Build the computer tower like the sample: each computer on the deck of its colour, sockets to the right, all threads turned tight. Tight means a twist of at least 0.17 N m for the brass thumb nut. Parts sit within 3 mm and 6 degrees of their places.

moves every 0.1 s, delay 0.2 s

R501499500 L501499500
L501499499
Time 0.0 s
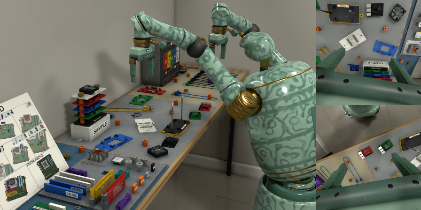C520 R569607705499600500447500415110e616582751 L485610635501600500447500415110e542584669

L501500498
L501500495499500500500
R500500499 L501500492499501500500
L501499489498501501500e495503499
L501499485497501501500e493507500
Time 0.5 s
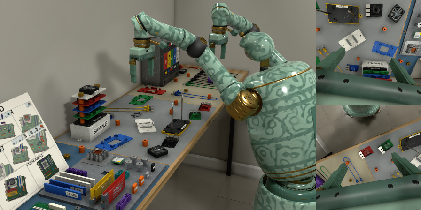C520 R569607705499600500447500415110e616582751 L485610633501600499447500415110e541584669

L502499483497502501500e491507499
L503499480496502501500e491506498
L504498477495502501500e490508498
L505497475494503500500e489509497
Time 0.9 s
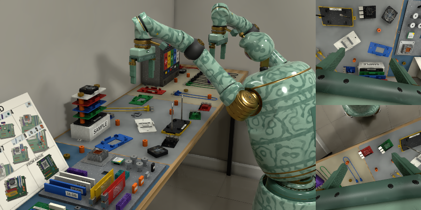C520 R569607705499600500447500415110e616582751 L485610626499600494445495417110e538586668

L506496474493504500500e488510497
L508494473492504500500e487512497
L510493472491504500500e487513497
L511491472490504500500e488513497
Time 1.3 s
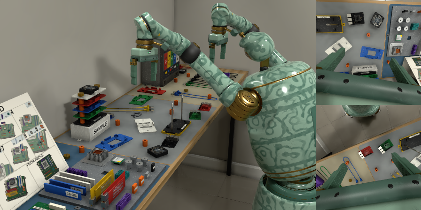C520 R569607704499600500447500415110e616582751 L488608615498599485441487421110e533591667

L513488472488505499500e485517496
L516485472487506498500e485517495
L517483475486507497500e486518495
L518480479484508496500e485521496
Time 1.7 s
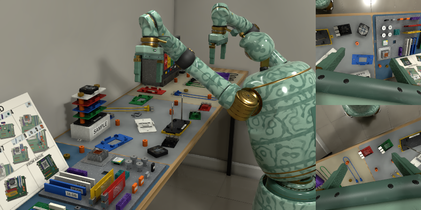C520 R569607705499600500447500415110e616582751 L493604603498595468434475429110e527597665

L519477483482508495500e485522494
L521474487480508493500e486524495
L522472492479509491500e485525492
L521470500478510489500e486525491
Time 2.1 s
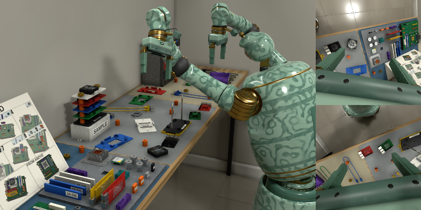C520 R569607704499600500447500415110e616582751 L501594595499584445424464445110e521606663

L520469507476509486500e487527491
L519469515474509483500e488529492
L516471524473509481500e488530489
L514473532472508478500e489531487
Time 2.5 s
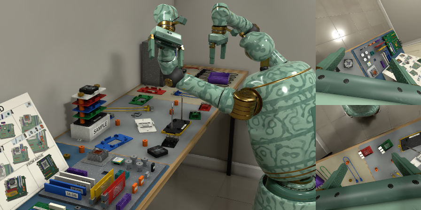C520 R569607704499600500447500415110e616582751 L510581598503559419411465471110e516618660

L512476539471506475500e491531486
L509480546469503473500e491532483
L507484550467498474500e491531476
L506487551463491477500e491531468
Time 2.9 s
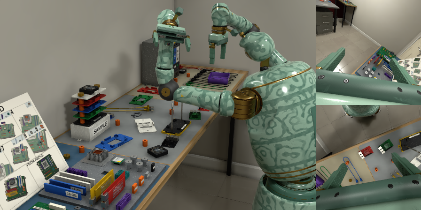C520 R569607705499600500447500415110e616582751 L515570615508517402401491490110e512631654

R497500496 L497501494501500500500
L499500497
hold
hold
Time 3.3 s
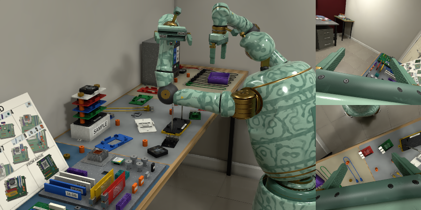C520 R569607705499600500447500415110e616582751 L516569617508513401401493491110e511631653

R500499498
L498498500
L496496501
L496494502
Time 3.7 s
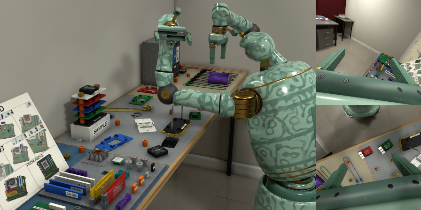C520 R569607704499600500447500415110e616582751 L515569617508513401401494491110e511631653

L503501499
hold
hold
R499501499498500500500
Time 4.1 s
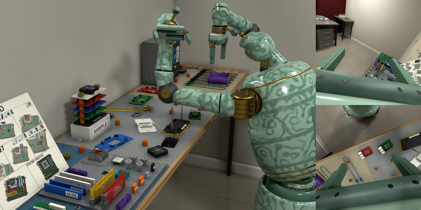C520 R569607704499600500447500415110e616581751 L515568617508513401401493491110e512631654

R499501499496499501500e501503506
R499501499495499501500
R499501499493499501500e502505511
R498501498491499502500e503506514
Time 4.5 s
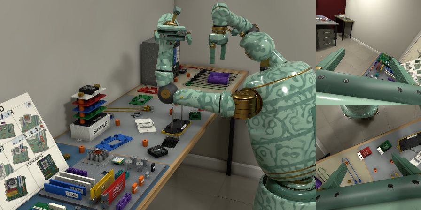C520 R569608704498600496448495415110e616583753 L515569617508514401401493491110e511631654

R498501496489500502500e502508515
R499500495487500502500e504510518
R500499494484501502500e504512520
R501497492482502502500e505514522
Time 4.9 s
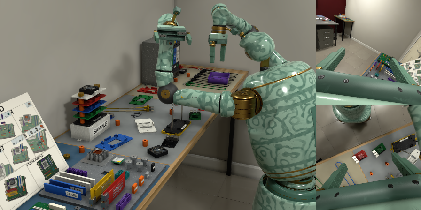C520 R568608703495598480449480416110e617586760 L515569617508514401401493491110e512631654

R502495490479502501500e506515523
R503491489476503500500e508516524
R504486489474505499500e509519525
R505482489471507497500e510522526
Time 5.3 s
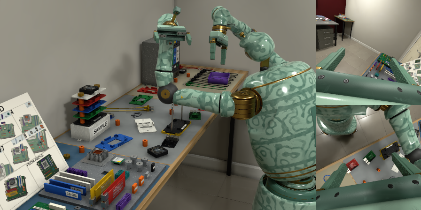C520 R569606699492587451447455428110e620592769 L515569617508513401401493491110e512631654

R506476491468509495500e511524526
R507470494466510493500e514527527
R507465499464511490500e516528526
R506460505461512487500e518529525
